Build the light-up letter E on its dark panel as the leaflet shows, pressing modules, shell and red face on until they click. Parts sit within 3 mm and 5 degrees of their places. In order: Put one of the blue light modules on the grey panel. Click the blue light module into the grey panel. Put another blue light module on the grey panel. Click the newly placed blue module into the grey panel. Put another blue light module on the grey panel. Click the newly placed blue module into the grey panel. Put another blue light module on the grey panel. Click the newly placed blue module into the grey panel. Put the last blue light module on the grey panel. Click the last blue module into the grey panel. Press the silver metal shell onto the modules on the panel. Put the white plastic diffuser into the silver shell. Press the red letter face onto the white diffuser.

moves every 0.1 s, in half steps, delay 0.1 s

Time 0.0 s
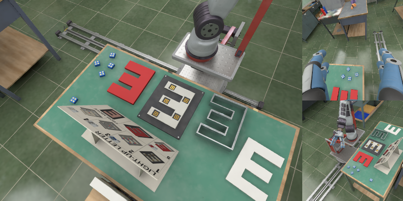C562 R438592444422558522541520589126t518426647i518574647m482574647r482426647e580540430

hold
R492514485503492500500t500504500i500496500m500496500r500504500
R475538461510480498500t500507500i500493500m500493500r500507500
R465554445515472497500t500510500i500491500m500491500r500509500
R463556441514470499500t500510500i500490500m500490500r500510500
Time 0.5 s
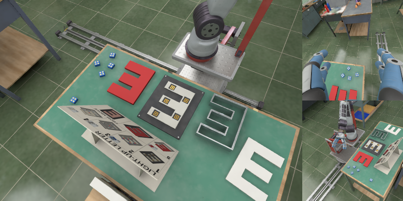C562 R433601436420558515527512596113t518436647i518565647m482565647r482435647e575539431

R465556442511470499500t500508500i500490500m500490500r500510500
R465556442511470499500t500506500i500490500m500490500r500510500
R465556442511470499500t500505500i500489500m500489500r500511500
R465558442510470498500t500506500i500489500m500489500r500511500
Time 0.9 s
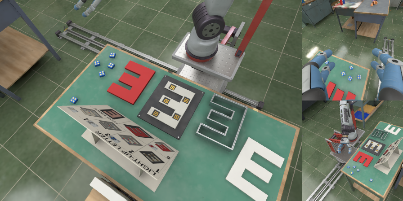C562 R426611424419558504508504600094t518444647i518553647m482553647r482447647e563538431

R465558442508470496500t500507500i500489500m500489500r500511500
R465556442507470498500t500507500i500489500m500489500r500511500
R464556444506470499500t500508500i500489500m500489500r500511500
R464558444506470499500t500508500i500490500m500490500r500510500
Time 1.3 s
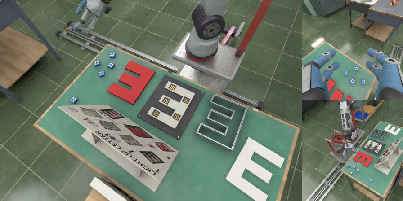C562 R417624411421560490485498599072t518453647i518540647m482540647r482460647e548538429

R465558442504470498500t500509500i500495500m500495500r500505500
R465558442503470497500t500508500i500496500m500496500r500504500
R466558443501468498500t500504500
R465558445500468500500t500505500
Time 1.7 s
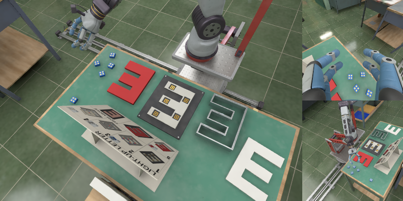C562 R410636398426562474463495593056t518462647i518534647m482534647r482466647e531541426

R464556447500470500500t500503499i500495499m500495499r500505499
R464556444498470499500t500511498i500484496m500484496r500516496
R465556445498470499500t500502500i500501500m500501500r500499500
R464558447497470500500
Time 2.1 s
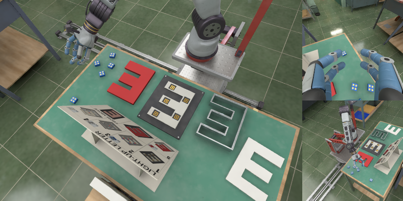C562 R402649386434562458443495582039t518470646i518525645m482525645r482475645e513547423

R464558447497470500500
R464560447496470499500
R465562448494470501500i500501500m500501500r500499500
R467564449494472501500
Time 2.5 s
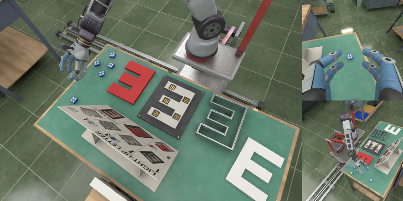C562 R394662373446561443426498567050t518467647i518533647m482533647r482467647e495558420

R467566452494472501500
R469568453494474501500
R474568460497476500500
R478564466497480500500
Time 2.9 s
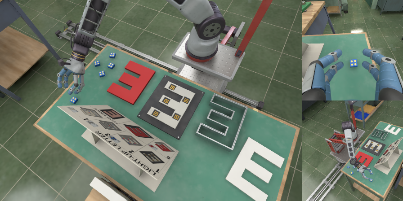C562 R388677363458559431414499551050t518467647i518533647m482533647r482467647e479572417

R485546480497488500500
R494520492
hold
R500500500500500500500
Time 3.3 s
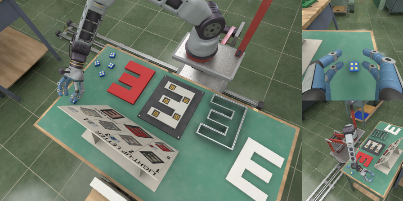C562 R386683360462559428412500547050t518467647i518533647m482533647r482467647e474578416

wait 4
Re497498500
Re494496501
Re493496502
Re492498501
Re492496501
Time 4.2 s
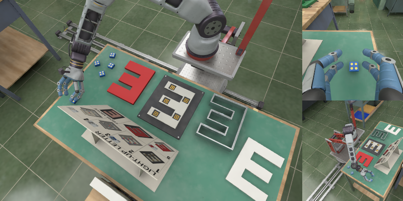C562 R386683360462559428412500547050t518467647i518533647m482533647r482467647e473577416

R500502500e492496501
Re490496502
Re490496502
R500500500e492494504
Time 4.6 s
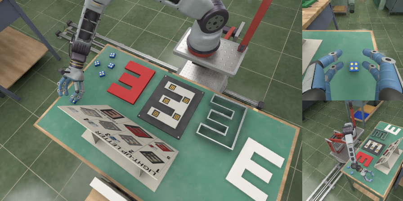C562 R386683360462559428411500546050t518467647i518533647m482533647r482467647e471576416

Re492496504
Re492496504
Re493496505
Re493496505
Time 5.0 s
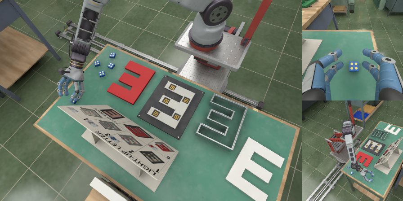C562 R386683360462559428412500547050t518467647i518533647m482533647r482467647e470575417

Re495498506
Re496500507
Re499502507
Re501502508
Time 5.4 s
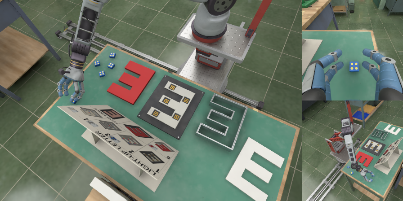C562 R386683360462559428411500547050t518467647i518533647m482533647r482467647e469575419

Re504504508
Re505506509
Re507508511
Re508510512
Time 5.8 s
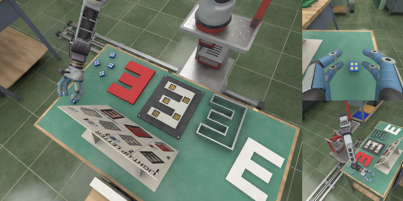C562 R386683360462559428411500547050t518467647i518533647m482533647r482467647e470576421

Re511512512
Re513514513
R500500500e514516514
R500500500500500500500e517518517
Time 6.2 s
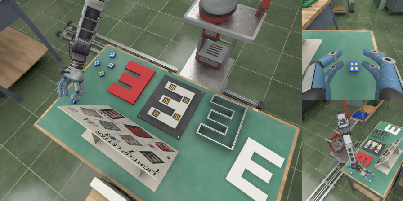C562 R386683360462559428411500546050t518467647i518533647m482533647r482467647e472579424

Re518520515
R502498501e518520515
Re517518514
Re514516512
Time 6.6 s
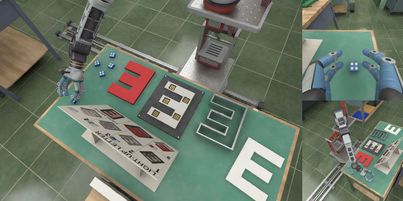C562 R386683360463559428411500546050t518467647i518533647m482533647r482467647e476584428

hold
Re508510506
hold
hold
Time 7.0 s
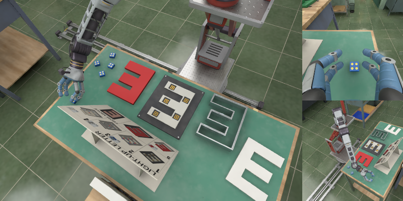C562 R386683360463559428411500546050t518467647i518533647m482533647r482467647e478586429

hold
hold
hold
hold
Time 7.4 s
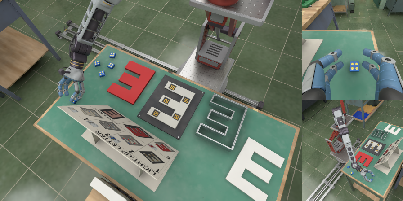C562 R386683360462559428411500546050t518467647i518533647m482533647r482467647e478586429

hold
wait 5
R494518501500502500500t500504500i500496500m500496500r500504500
R490534500t500507500i500493500m500493500r500507500
R493540499t500510500i500490500m500490500r500510500
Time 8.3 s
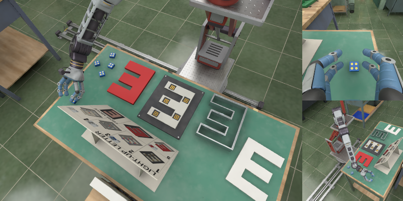C562 R385687360462559429412500547043t518471647i518530647m482530647r482470647e478591429

R497530500t500504500
R500518500t500511497i500484496m500484496r500516496
Rt500502500i500499500m500499500r500501500
Rt500503500i500499500m500501500r500499500
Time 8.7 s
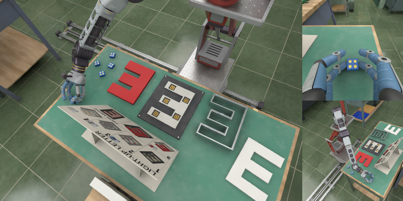C562 R384691360462559429412500547020t518481645i518517645m482521646r482479646e478596429

Rt500510496i500484494m500480492r500520492
Rt500523489i500466482m500463481r500537481
Rt500523489i500466481m500461479r500539479
Rt500489505i500516507m500499501r500500501
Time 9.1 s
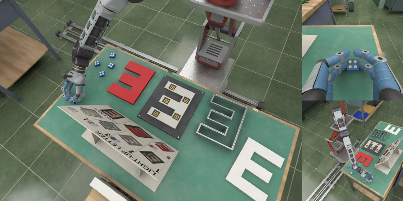C562 R384691360462559429412500547000t518492641i518502639m482520645r482480645e478596429

Ri500519508
R503496500m500499501r500501501
R520476498i500508502
R541458498m500497500r500503500
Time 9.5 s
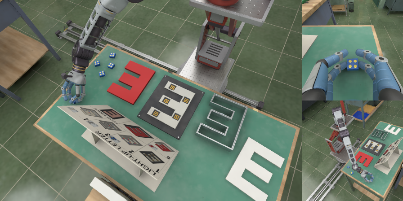C562 R385690360462559429412500547022t518481646i518519646m482522647r482478647e478591429

R567456504500502500500
R590468510m500496499r500504499
R602480515
R604492516m500495499r500505499
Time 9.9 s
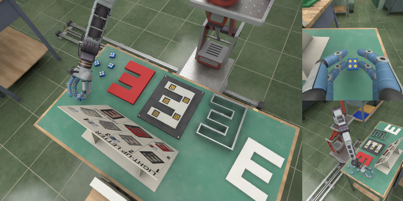C562 R401682361461558429412500548024t518480646i518520646m482522648r482478647e481569426

R604498519500502500500
R604498519m500495498r500506498
R603500513
R604500509501500498500m500494498
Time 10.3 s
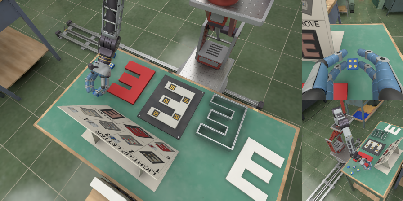C562 R424681365460558430413500549024t518480646i518520646m482521647r482479647e485558424

R605500502r500506498
R603500495m500493498
R602500483500502500500
R601500475r500507498
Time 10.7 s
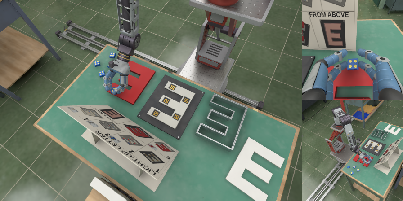C562 R447681365460559430413500550024t518480646i518520646m482521647r482479647e491552416

R596500463m500492498
R591500453
R589500444500502500500
R584500440m500491497
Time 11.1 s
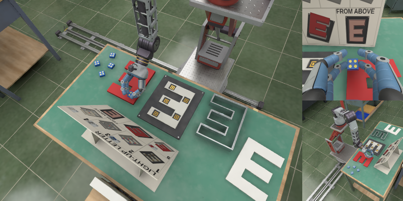C562 R468681356459559430414500551024t518480646i518520646m482521647r482479647e502550402

R582502436r500508497
R579502436500502500500
R572504445m500491497
R559506458
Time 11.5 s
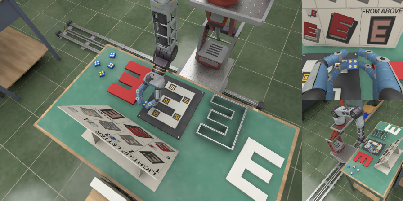C562 R485682342458559431415500552024t518480646i518520646m482521647r482479647e517551387

R533506476r500509497
Rm500490497
Rr500510497
hold
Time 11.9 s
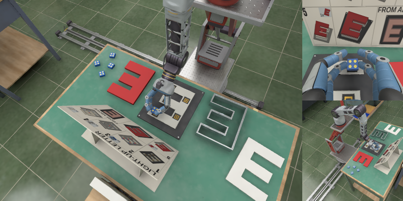C562 R491683337458559431415500552024t518480646i518520646m482521647r482479647e521552384

hold
Rr500511497
hold
Rm500489497
hold
Rr500512497
R501502498
R503512497
R504520495m500488497r500512497
R503520497
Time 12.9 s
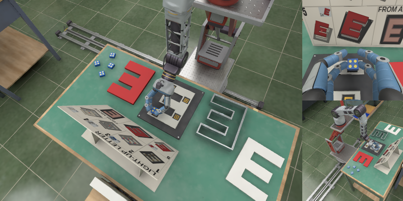C562 R492685337458559431415500552024t518480646i518520646m482521647r482479647e521554383

R501516498
R500512500r500513496
R500510500m500487496
hold
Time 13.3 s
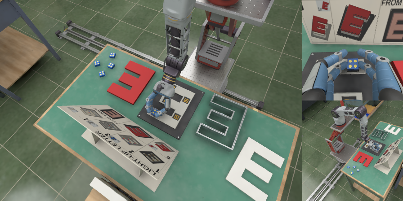C562 R492687336458559431415500552024t518480646i518520646m482521647r482480647e520557382

hold
R500502500m500487495
Rr500513495
Rt500498500i500502500m500489495r500511495
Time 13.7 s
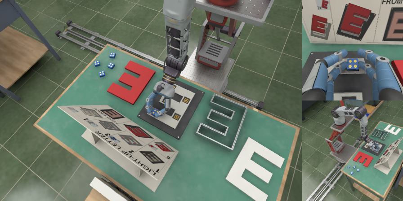C562 R492688337458559431415500552024t518480646i518520646m482521647r482479647e520557382

Rt500495500i500505500m500493496r500507496
Rt500492500i500508500m500497497r500503497
Rt500490500i500510500m500502498r500498498
Rt500492500i500509500m500505499r500495499
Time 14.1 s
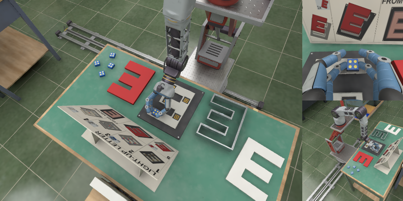C562 R492688337458559431415500552036t518474646i518526647m482521645r482479645e520557382

Rm500507500r500493500
Rm500508501r500492501
Rm500507502r500493502
Rm500505502
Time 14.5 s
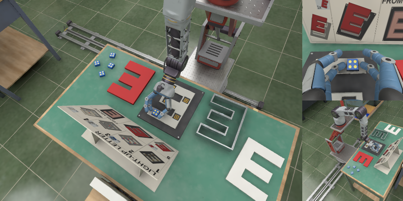C562 R492688337458559431415500552049t518467646i518533647m482529645r482471645e520557382

R499494502r500496501
R496488502m500502501
R485480508m500501500
R474478515
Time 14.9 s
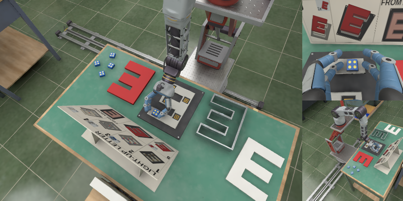C562 R491686337458559431415500552050t518467646i518533647m482533647r482467647e519555383

R469488518r500501500
R474504515
R484516510
R495522503
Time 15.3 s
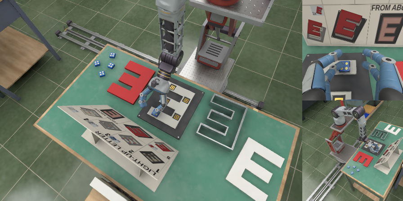C562 R485685341458559431415500552050t518467646i518533647m482533647r482467647e515554387

R499518502
Rr500500501
hold
hold
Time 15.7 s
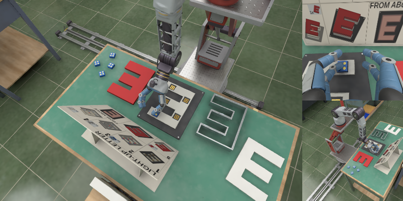C562 R485686340458558430415502552050t518467646i518533647m482533647r482467645e514555387

R486496520r500500502
R470480540
R453476560503500503500
R443482572503500500500r500501500
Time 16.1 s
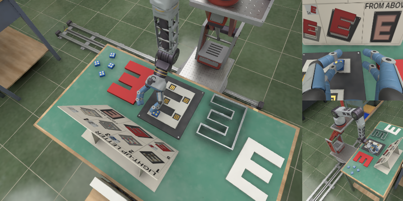C562 R481683346458559431415500552050t518467646i518533647m482533647r482466647e508551394

R438490578
R436496580501498498500r500500499
R436500580
R436500580501498498500
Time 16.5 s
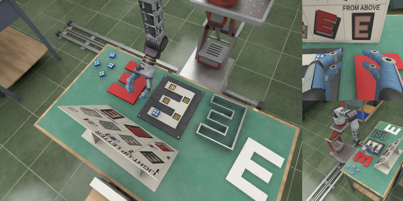C562 R465681366459560431414500552050t518467646i518533647m482533647r482467647e495550411

R439500579
R436498580
R436500580503498500500
R436500580
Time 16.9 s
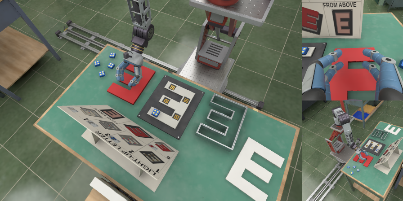C562 R452681384460561432414500550050t518467646i518533647m482533647r482467646e486549430

R436500580
R436500580501500498500
R436504580503498497500
R439508577
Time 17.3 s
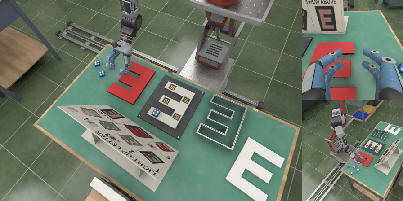C562 R438682401461563432413500549050t518467646i518533647m482533647r482467646e480550447

R448516566
R461522551
R477516528
R492506509
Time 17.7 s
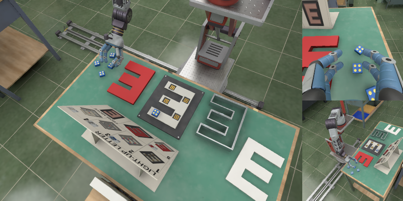C562 R429685412462563432413500549050t518467646i518533647m482533647r482467646e477555457

hold
hold
hold
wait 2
R499512502t500503500i500497500m500496500r500503500
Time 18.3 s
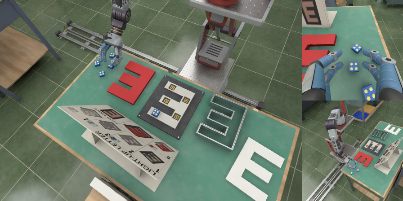C562 R429685413462563432413500549050t518467646i518533647m482533647r482467646e477555457

R496526502t500507500i500493500m500493500r500507500
R496530502t500510500i500490500m500490500r500510500
R500524500t500510500i500489500m500490500r500511500
R500514500t500509497i500486496m500485496r500514496
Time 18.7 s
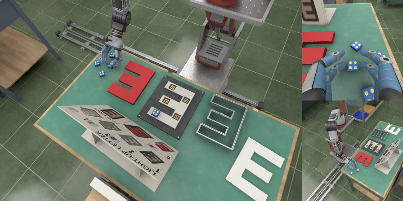C562 R428691413462563432413500549030t518477647i518524647m482524647r482476646e476560457

Rt500501500i500499500m500499500r500501500
Rt500500501i500500501m500501501
Rt500509498i500487496m500484495r500516495
Rt500523490i500467484m500465483r500535484
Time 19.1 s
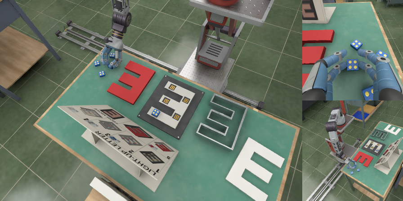C562 R428691413462563432413500549018t518482646i518517645m482521647r482479646e475561457

Rt500526486i500464478m500459476r500540477
Rt500489504i500515506m500499500r500501501
Rt500488505m500500501
R503496497
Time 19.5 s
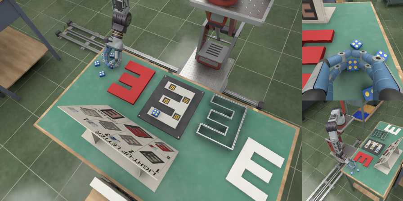C562 R428691413462563432413500549017t518483646i518515646m482522647r482478647e475561457

R517478486m500498500
R533460470r500503499
R551460451m500496499r500504500
R568472437
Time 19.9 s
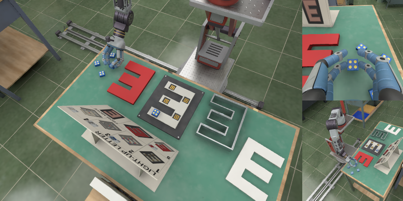C562 R437684405462563432413500549023t518481647i518519647m482522647r482479648e478553451

R577484429m500495499r500504499
R579492427500502500500r500505499
R579500427r500505498
R579500427m500494498
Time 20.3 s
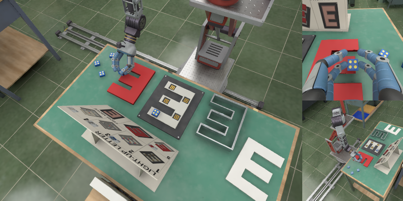C562 R452683391461563433414500550023t518481647i518520647m482522647r482479648e484549435

R579500427500500500500r500505498
R579500427r500506498
R577500429m500494498
R580500429500502500500
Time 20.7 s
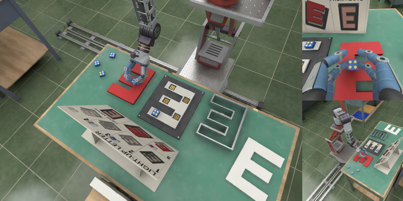C562 R469683375461563433414500550023t518481647i518520647m482521647r482479647e492549416

R580500429m500493498r500507498
R579500427
R577500429
R579500427502500501500m500492498r500508498
